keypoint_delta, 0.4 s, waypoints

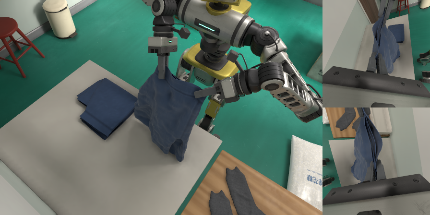R 17 592 538, 1 78 -62, -51 -53 -68, 6. L 130 588 458, -80 57 16, 51 53 67, 5. Base. Camera 1052, 2 82 57, 100 -2 0

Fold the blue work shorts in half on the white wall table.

R475442480487488482493489490 L476442478488490483495492492 B500500500
